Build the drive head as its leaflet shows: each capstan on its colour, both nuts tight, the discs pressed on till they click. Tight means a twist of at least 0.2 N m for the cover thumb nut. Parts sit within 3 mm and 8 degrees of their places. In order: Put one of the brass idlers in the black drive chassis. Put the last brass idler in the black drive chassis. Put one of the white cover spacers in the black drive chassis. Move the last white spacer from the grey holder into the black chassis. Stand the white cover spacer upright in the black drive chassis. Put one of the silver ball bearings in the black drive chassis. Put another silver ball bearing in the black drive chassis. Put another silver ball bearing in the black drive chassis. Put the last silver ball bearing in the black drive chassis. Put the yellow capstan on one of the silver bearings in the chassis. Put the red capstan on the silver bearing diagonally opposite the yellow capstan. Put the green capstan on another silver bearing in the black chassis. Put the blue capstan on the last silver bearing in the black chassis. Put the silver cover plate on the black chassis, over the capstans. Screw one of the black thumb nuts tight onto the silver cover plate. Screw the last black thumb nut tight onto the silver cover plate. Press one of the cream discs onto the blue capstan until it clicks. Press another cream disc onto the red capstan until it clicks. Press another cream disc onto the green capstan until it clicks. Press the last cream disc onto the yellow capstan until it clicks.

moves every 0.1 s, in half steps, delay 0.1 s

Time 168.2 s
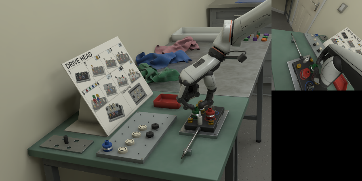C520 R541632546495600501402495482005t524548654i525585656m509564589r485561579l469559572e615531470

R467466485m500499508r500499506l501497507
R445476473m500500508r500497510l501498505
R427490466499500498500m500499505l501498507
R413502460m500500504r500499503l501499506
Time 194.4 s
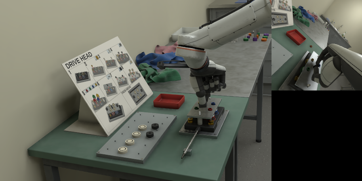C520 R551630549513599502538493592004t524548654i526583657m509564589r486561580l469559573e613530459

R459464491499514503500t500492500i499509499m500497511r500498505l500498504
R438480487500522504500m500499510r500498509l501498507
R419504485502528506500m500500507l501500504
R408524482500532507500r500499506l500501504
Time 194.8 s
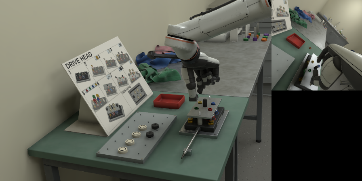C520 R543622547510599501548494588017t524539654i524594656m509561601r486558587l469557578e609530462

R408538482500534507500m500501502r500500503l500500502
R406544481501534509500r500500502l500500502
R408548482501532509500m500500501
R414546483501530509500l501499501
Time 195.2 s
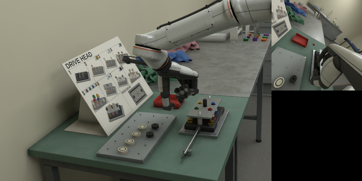C520 R522629543505600500569496573018t524539654i524594656m509562605r486557593l469557583e589537470

R432542486500524507500l501499501
R451536490500516507500
R472526494499510506500l500500501
R488516496
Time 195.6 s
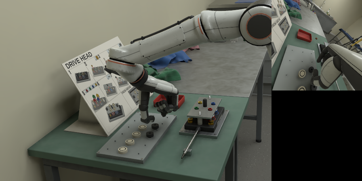C520 R507638540502600501581498559018t524539654i524594656m509562605r486557594l470556584e573547475

R497506499
R500502500499500503500
hold
hold
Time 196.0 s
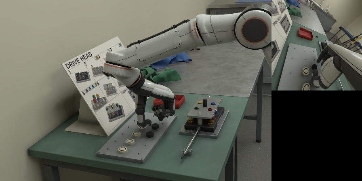C520 R505641539500600500582500557018t524539654i524594656m509562605r486557594l469556584e571548476

hold
R503510501
R503522501
R503524501
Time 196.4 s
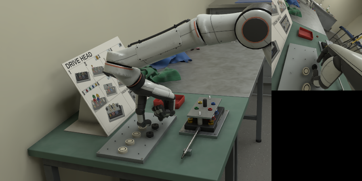C520 R505642539500600500582500557018t524539654i524594656m509562605r486557594l469556584e571548476

R500516500
R502508499
hold
hold
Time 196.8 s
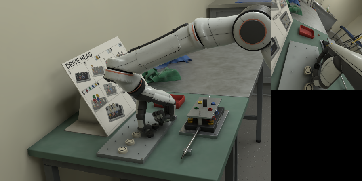C520 R505646539500600500582500557018t524539654i524594656m509562605r486557594l469556584e570549477

hold
Rt500503500i500498500
Rt500505500i500495500
hold
Ri501495500
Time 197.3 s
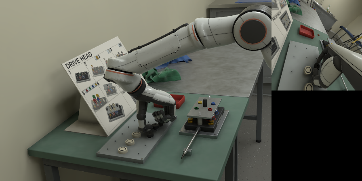C520 R505646539500600500582500557013t524542654i524591656m509561605r486557594l469556584e570549477

Ri501495500
Rt500501500i500495500
Rt501498500i500499500
Rt501502499i500498498m500500498r500500499l501500499
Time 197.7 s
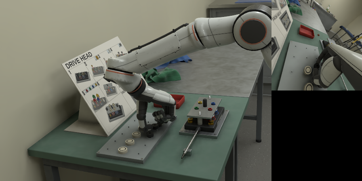C520 R505646539500600500582500557010t524543655i525587657m509561605r486557594l469556584e570549477

Rt501506498i501495497m500500495r500500496l501501496
Rt500508497i501493497
Rm500500495r500500496l501501496
R503492501t500508497i501492497m500500495r500500496l501501497
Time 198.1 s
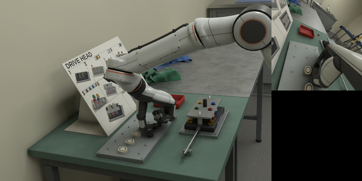C520 R505646539500600500582500557008t524544654i525586656m509561600r486557590l470557581e570549477

R504484500500496500500t501508498r500500496l500501497
R509474499500490500500m500500496r500501496l500500497
R515466498500484500500m500500496r500501496l500501497
R523460495500474500500
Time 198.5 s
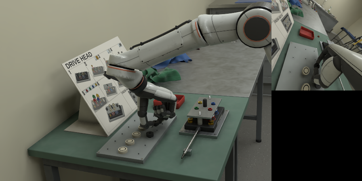C520 R506642539500600500579500561008t524545654i525586656m509562595r486557585l470558577e572547476

R529454494502468499500t501508497m500501496r499501496l500501497
R532452494502466499500
R532454494500464500500
R533460496500462500500m500502498r500502498l500501498
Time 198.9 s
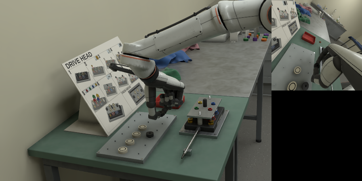C520 R512633538500600500562500579008t524545654i525586656m509563590r486558581l469559574e584539470

R533466496502462499500
R532476494502464499500
R532484494500464500500
R532492494500464500500
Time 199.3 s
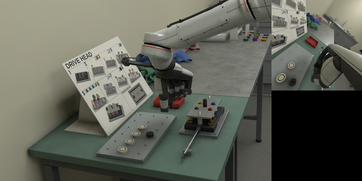C520 R519627537500600500536500593009t524545654i525586656m509564589r486560579l469560572e599532464

R533496496500464500500
R532498494500464500500
R530498495500464500500
R532498494501464502500
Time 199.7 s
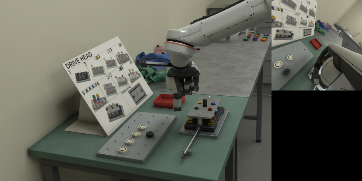C520 R525626536500600500508500600009t524545654i525586656m509564589r486560579l469560572e613530458

R532498494501464502500
R533498496500462500500
R533498496500462500500
R532498494500464500500
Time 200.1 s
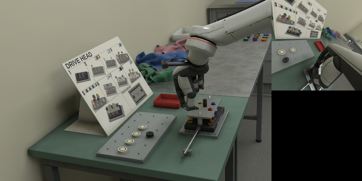C520 R532626535500600500479500598009t524545654i525586656m509564589r486560579l469560572e625529452

R530498495500464500500
R530500495500464500500
R532502494498464501500
R527504495498468501500
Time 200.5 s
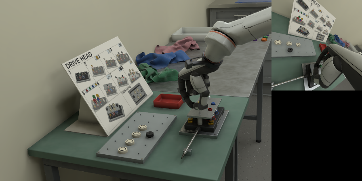C520 R539626534501600500453500588009t524545654i525586656m509564589r486560579l469560572e633530445

R522506498500472500500
R516506499500480500500
R511504498500490500500
R504502500500496500500
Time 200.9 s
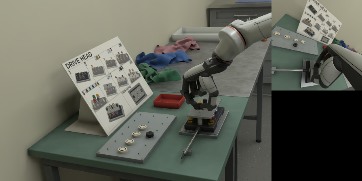C520 R543628534500600500437500578009t524545654i525586656m509564589r486560579l469560572e635531440

hold
R500500500498500501500
hold
hold
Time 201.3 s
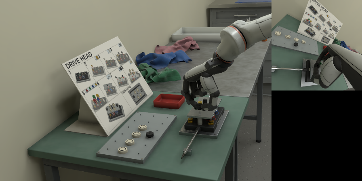C520 R543628534500600500436500577009t524545654i525586656m509564589r486560579l469560572e635531439

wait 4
R500500500
hold
hold
R499500498
R499502498
R500504500
R500508500
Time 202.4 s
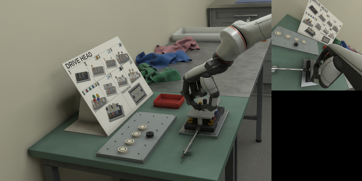C520 R543628533500600500436500577009t524545654i525586656m509564589r486560579l469560572e635531439

R500510500
R500512500
R500512500
R500510500
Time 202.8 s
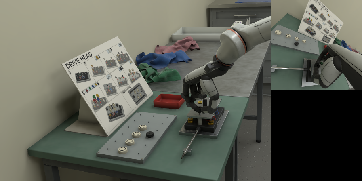C520 R543631534500600500436500577009t524545654i525586656m509564589r486560579l469560572e634531440

R500508500
R500504500
R500502500
hold
hold
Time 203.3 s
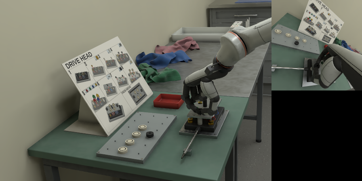C520 R543632533500600500436500577009t524545654i525586656m509564589r486560579l469560572e634531441

R500500500t500506498i501494498r500501500
R500498500t500502500i500498500
Rt500499500i500501500r500499500
R497500499t500499500r500499500
R488502489t500498499i500502499
R482504478t500498500i500502500
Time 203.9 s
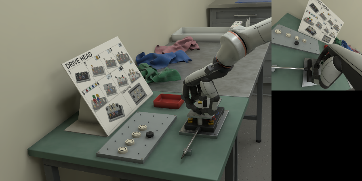C520 R543632533500600500436500577011t524543654i525587656m509564589r486559579l469560572e634531441

R498504471t500497500i499504500
R518502472500496500500t500498500i499504500m500498506r500499505l501498505
R518500491t500499500m500497510l500498504
R511500514500496500500m500498510
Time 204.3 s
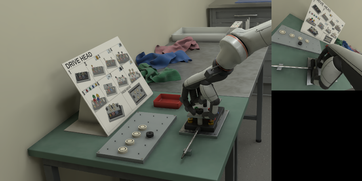C520 R542632528500600500435500576017t524540654i524594657m509564590r486559580l469559573e637532438

R517502523r500499503l500499502
R526500522500498500500i500496499l501500502
R529500512498498501500r500499503l501500502
R526502507498498501500i501493498r500500503l501500502
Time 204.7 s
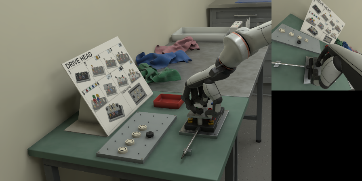C520 R545632532500600501433499574018t524540654i524597657m509562600r486558586l469557577e635532438

R495502527500496500500
R464500544i501492498l500499501
R465500527500496500500i500497499l500499501
R485500491500496500500i500502501m500500503r499500503l500500502
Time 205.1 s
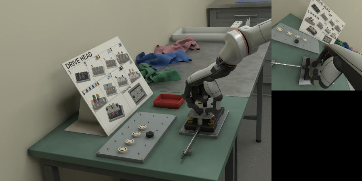C520 R544632537500600500432500573015t524540654i525590655m509562600r487558589l469557579e631530442

R488498477t503504500l500500502
R479500478501498502500t504505500
R474500488500496500500l501499501
R476500492500496500500t504507499
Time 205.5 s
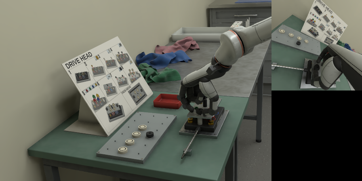C520 R541633534500600500429500571019t522536655i525592656m509562603r486557591l469557581e631530443

R508498476t503508498
R541498460500498500500t501507498
R536498478500496500500t499501499l500500501
R515500509500496500500t498498500i499501500m499500501r500500501
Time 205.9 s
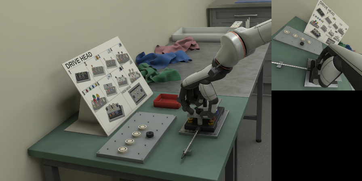C520 R542632529500600500428500569012t526543654i525592656m509562603r486557592l470556582e635531439

R512504523499496498500t498497501
R521502522i499497499m500500501l501500501
R527500513498498501500i500495499
R525500510498496501500
